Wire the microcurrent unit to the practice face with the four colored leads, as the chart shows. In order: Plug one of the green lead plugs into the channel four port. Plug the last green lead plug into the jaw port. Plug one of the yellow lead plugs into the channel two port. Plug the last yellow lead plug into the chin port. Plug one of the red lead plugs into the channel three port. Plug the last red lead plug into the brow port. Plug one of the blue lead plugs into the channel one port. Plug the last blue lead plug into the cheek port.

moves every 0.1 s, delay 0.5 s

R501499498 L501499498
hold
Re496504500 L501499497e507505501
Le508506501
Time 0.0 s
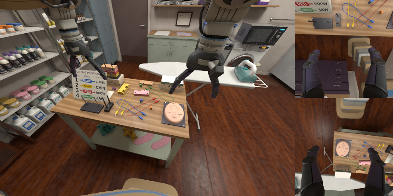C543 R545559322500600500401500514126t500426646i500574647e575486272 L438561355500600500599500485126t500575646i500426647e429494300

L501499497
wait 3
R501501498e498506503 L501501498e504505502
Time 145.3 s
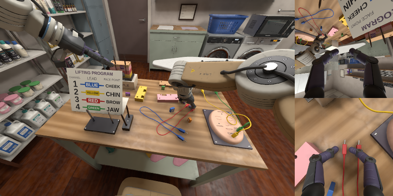C543 R564611357539587531562500422026t500478646i500520646e564528294 L466542349556569546437500577027t500522646i500479647e386511288

Rt500506500i500494500
Rt500506500i500494500
Rt500504500i500497500
Rt500511494i500484492
Rt500522488i500469482
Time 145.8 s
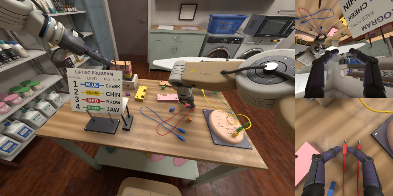C543 R564611357539587531562500422016t500483646i500516647e564528294 L466542349556569546437500577027t500522646i500479647e386511288

Rt500529481i500460471
Rt500528483i500461473
hold
hold
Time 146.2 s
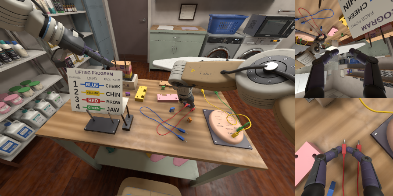C543 R564611357539587531562500422008t500488647i500512647e564528294 L466542349556569546437500577027t500522646i500479647e386511288

R501488498
R500475497500499501500
R498460494499492503500t500522488i500467480
R496451489498485505500t500516493i500475487
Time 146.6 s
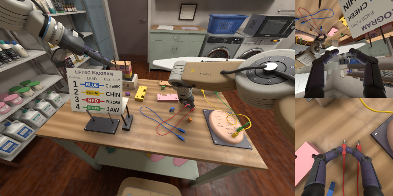C543 R564611357539587531562500422005t500490645i500511646e564528294 L466542349556570546437500577027t500522646i500479647e386511288

R494445486499480506500t500514494i500478489
R493445484499477506500t500517492i500474486
R491444483500476506500t500521489i500471483
R490446482502477505500t500523487i500467480
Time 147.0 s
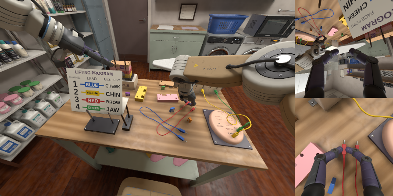C543 R564605356538587532564500423005t500490645i500511646e565525293 L466542349556569546437500577027t500522646i500479647e386511287

R488447480505478505500t500526485i500464477e531470472
R486448477507479505500t500528483i500461473e530473470
R484451474509481504500e527479470
R482453472512482503500e525483470
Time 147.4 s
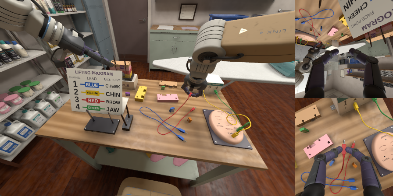C543 R560583351520590540584505445006t500489646i500511646e580507287 L466542349556569546437500577027t500522646i500479647e385511288

R480456471514484503500t500527484e521485472
R479456471515485503500
R481458473516487502500
R484461476518489502500
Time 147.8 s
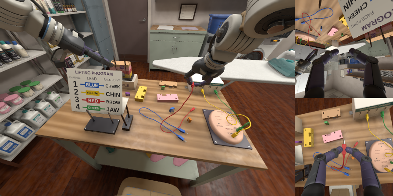C543 R554561343500586550596515474005t500490645i500511646e593494276 L466542349556569546437500577027t500522646i500479647e385511288

R486464479519491501500
R488466482519492501500t500525486i500463476
R489465484519493501500t500522488i500467480
R491465486519494501500t500517492i500474486e507500491
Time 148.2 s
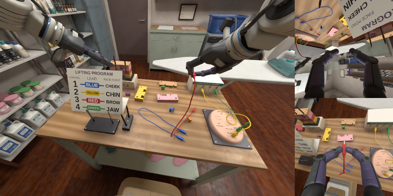C543 R545543332485574566598520500005t500490645i500511646e603486263 L466542349556569546437500577027t500522646i500479647e385511288

R492462488520494501500t500512495i500480491
R493458491520495501500t500514494i500478489 L501499498
R495454494520496500500t500514494i500480490e504500495 L504501495
R496450496520496500500t500514494e506504501 L507503492500501500500
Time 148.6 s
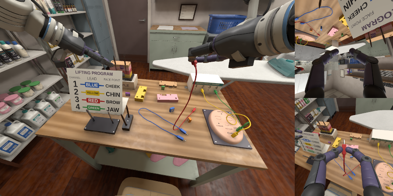C543 R539527325474553581596519519005t500490645i500511646e607483254 L466542349556569546437500577027t500522646i500479647e385511288

R498447499520497500500t500515493i500478489 L512506487500503501500
R500445501519498501500t500518491i500474486 L517509483499503501500
R500448500516498501500t500521489i500470483 L521512479499504501500
R501453500514499501500t500523487i500467479 L523513477499504501500
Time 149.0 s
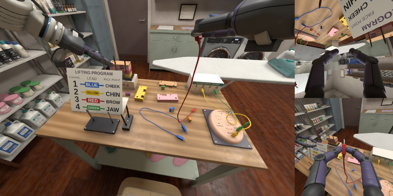C543 R535510321467528590594513530006t500489646i500511646e609482249 L466542349556569546437500577027t500522646i500479647e385511288

R501465499510499501500t500526485i500464476 L523514477499504502500
R501476499506500501500t500528484i500460473 L523514476499505502500
R500483499503500502500t500525486i500463476 L522514477500505501500
R499485498503500502500t500520490i500470483 L522514476499505500500
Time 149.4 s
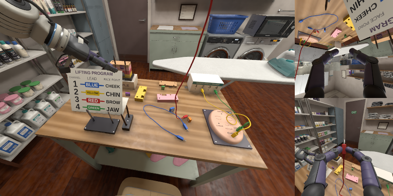C543 R534488321463503593593504536006t500489646i500511646e612483248 L472546344556570543439500579027t500522646i500479647e386512289

R500486498503500501500t500513494i500479490e500502505 L522514476499504501500
R501485499i500480491e500503507 L523513476499504501500
R501480499501500501500i500480490 L523513477499505501500
R500474498t500513494 L522514477499505501500e518495510
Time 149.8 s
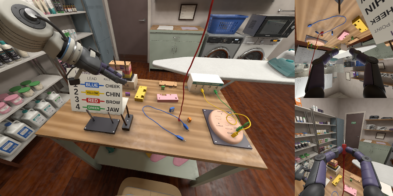C543 R534475321463492593593500537005t500490645i500511646e613483248 L481552334557572539444499583027t500522646i500479647e389511292

R499467498501500500500 L522514477500504501500
R500462498 L522513477500504500500
R501457498 L524514478499505500500
R500456498e485493503 L524515481499505501500
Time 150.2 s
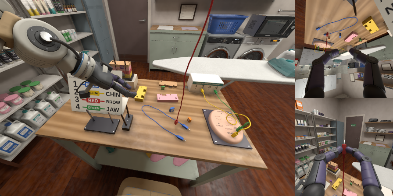C543 R534468321463489592593500537006t500489646i500512646e612483249 L491559324558573535449499586027t500522646i500479647e395510296

R500457498 L526516484499504501500
R500459499t500516492i500476487 L527516488500504500500
R500462498t500519491i500472484e481491499 L526515496500504500500
R499470498t500522489i500468481e483494502 L522513502
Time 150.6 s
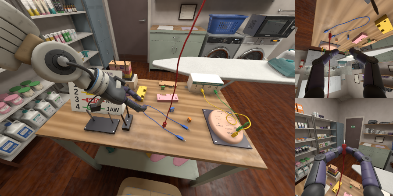C543 R534454321463489592593500537006t500489646i500512646e609481248 L500565315560574531455499589027t500522646i500479647e404507301

R499482499t500520489i500470482e489497503 L517510505500501500500
R499492499t500518491i500473485 L512506504500501500500
R500497498t500513494i500480490
L501500499
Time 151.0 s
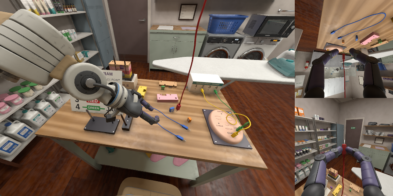C543 R534436321463489592593500537006t500489646i500511646e600476247 L512573310561575526461500592027t500522646i500479647e420509308

hold
hold
hold
hold
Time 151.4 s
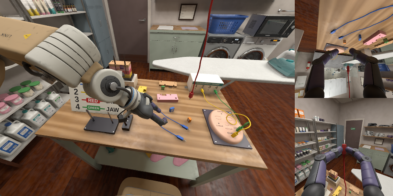C543 R534431321463488592593500537006t500489646i500511646e597475247 L518577312561576525462500593027t500522646i500479647e425512310

R499499499 L499498499
R498499499 L498498500
hold
L499499499
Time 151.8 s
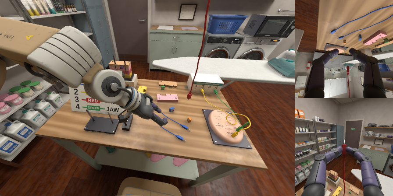C543 R534431321463488592593500537006t500489646i500512646e597475247 L518577312561575525462500593027t500522646i500479647e425512310

hold
hold
hold
hold
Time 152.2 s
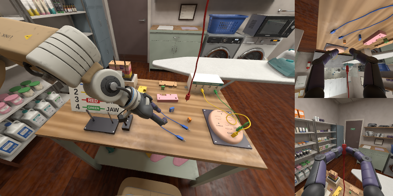C543 R534431321463488592593500537006t500489646i500512646e597475247 L517577312561575525462500593027t500522646i500479647e425512310

hold
hold
hold
hold
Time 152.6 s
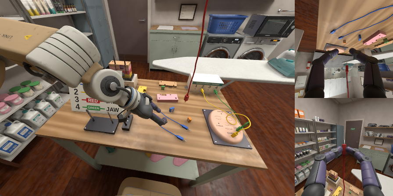C543 R534431321463488592593500537006t500489646i500512646e597475247 L517577312561575525462500593027t500522646i500479647e425512310

hold
hold
hold
hold
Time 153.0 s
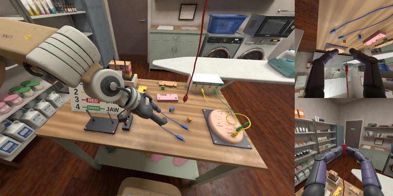C543 R534431321463488592593500537006t500489646i500512646e597475247 L517577312561575525462500593027t500522646i500479647e425512310

hold
hold
hold
hold
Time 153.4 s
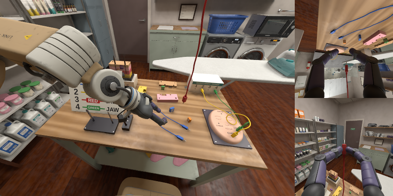C543 R534431321463488592593500537006t500489646i500512646e597475247 L517577312561575525462500593027t500522646i500479647e425512310

hold
hold
hold
hold
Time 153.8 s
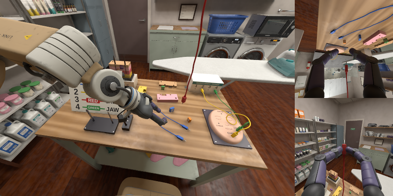C543 R534431321463488592593500537006t500489646i500512646e597475247 L517577312561575525462500593027t500522646i500479647e425512310

hold
hold
hold
hold
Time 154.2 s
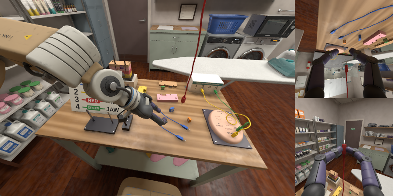C543 R534431321463488592593500537006t500489646i500512646e597475247 L517577312561575525462500593027t500522646i500479647e425512310

hold
hold
hold
hold
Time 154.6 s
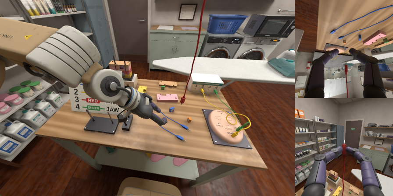C543 R534431321463488592593500537006t500489646i500512646e597475247 L517577312561575525462500593027t500522646i500479647e425512310

hold
hold
hold
hold
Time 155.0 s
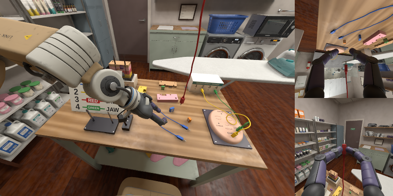C543 R534431321463488592593500537006t500489646i500512646e597475247 L517577312561575525462500593027t500522646i500479647e425512310

hold
hold
hold
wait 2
L500498499
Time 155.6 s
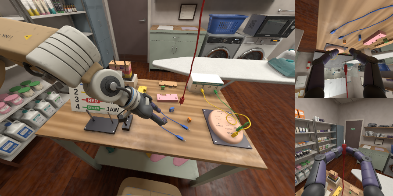C543 R534431321463488592593500537006t500489646i500512646e597475247 L517577312561575525462500593027t500522646i500479647e425512310

L505494501501500500500
L512488504
L519483506502499501500
L523481508503498501500
L525481509e523487495
L525484510502499500500e522490495
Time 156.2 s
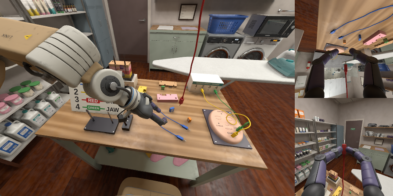C543 R534431321463488592593500537006t500489646i500512646e597475247 L517576312561575525462500593027t500522646i500479647e425512310

L522488509
L518493507
L510496503
hold
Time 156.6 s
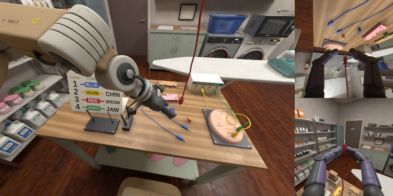C543 R534431321463488592593500537006t500489646i500512646e596475247 L526570315559575528461497592027t500522646i500479647e432508309

hold
L498498499
hold
hold
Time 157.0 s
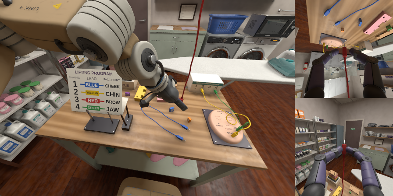C543 R534431321463488592593500537006t500489646i500512646e596475247 L535566319559575529460496592027t500522646i500479647e440505307

Rt500512495i500479489
hold
hold
Lt500494500i500506500
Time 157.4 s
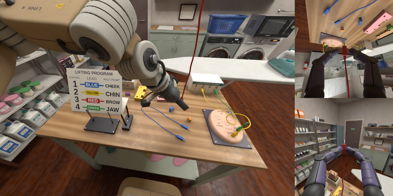C543 R534431321463488592593500537006t500489646i500512646e596475247 L535566319559575529460495592027t500522646i500479647e441505307

hold
Lt500494500
Lt500494500i500506500
Lt500494500i500506500
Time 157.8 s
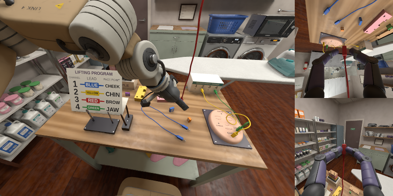C543 R534431321463488592593500537006t500489646i500511646e596475247 L535566319559575529460495592027t500522646i500479647e441505307

Lt500494500i500506500
Lt500498499i500502499
Lt500490495i500515493
Lt500480489i500530483
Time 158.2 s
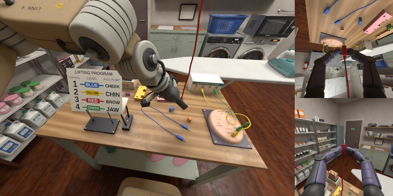C543 R534431321463488592593500537006t500489646i500511646e596475247 L535566319559575529460495592016t500516646i500484647e441505307

Lt500471483i500541472
hold
hold
R502506502497500499500 L497492500501499499500t500473484
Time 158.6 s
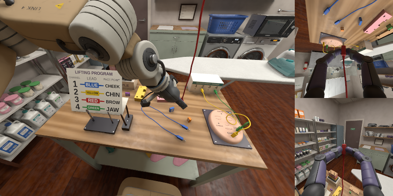C543 R534431321463488592593500537006t500489646i500511646e596475247 L535566319559575529460495592008t500512646i500487647e441505307

R506515505493501498500 L494483502502497497500
R510526510488502497500 L490473504503495496500
R513534513485503497500 L486466505503494495500
R515540515484503496500t500515493i500478489 L482462508504493494500
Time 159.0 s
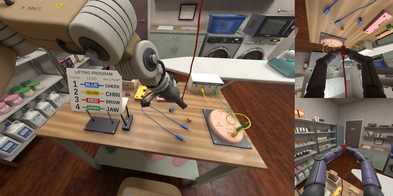C543 R534431321463488592593500537006t500489646i500511646e596475247 L535566319559575529460495592005t500510645i500488646e441505307

R515543515485503496500t500518491i500474486 L479463510504494494500
R514545515486504496500t500521489i500470483e508504501 L474466513503494494500
R514545514487504497500t500523488i500467480e509503499 L470470515502495495500
R514543513487504497500t500525485i500463476e508505503 L468474516501496496500
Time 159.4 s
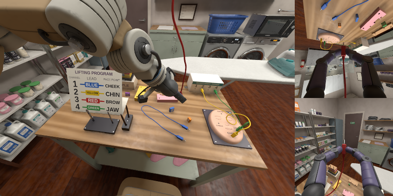C543 R537440325465501594594502535006t500488646i500511646e597476247 L532558321561571535456494589005t500510645i500488646e438502306

R514546514487503497500t500528484i500461473e507505506 L466475517501496496500
R513545514488503496500e506506507 L466478518501497497500
R514546513488504496500t500527484e504507510 L465479518501497497500
R514547513488504496500t500525486i500463476e503506509 L464479519501497497500
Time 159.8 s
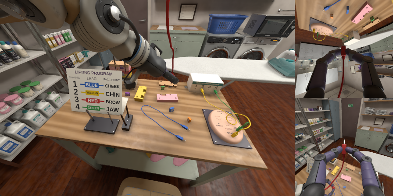C543 R544461332471523593596504529006t500489646i500511646e601478249 L521542327563563544446495584005t500510645i500488646e423498301

R514546514489504497500t500519490i500470483e502506509 L463480519501497497500
R514545514489505497500t500513494i500478489e501507513 L464480518501497498500
R514545513489505497500i500479490e498506514 L465481518500498498500
R514545513489504496500t500513494i500480490e497505512 L466482518500498497500
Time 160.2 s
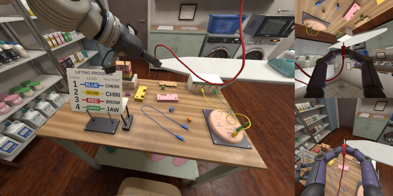C543 R550479338476539589597504524005t500490645i500511646e604480251 L509534334564560547443497582005t500510645i500488646e412499299

R513542512490504496500e496506513 L468484517501498497500
R511534510492504497500 L474485513501498498500
R508524506494503498500 L483489508
R505512503 L492493503
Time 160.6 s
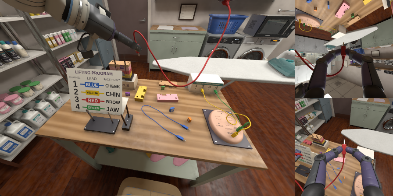C543 R556500344484554583598503517006t500489646i500511646e605483255 L493525342565557551439498580005t500510645i500488646e400502295

R502503500 L498497500500499500500
hold
hold
hold
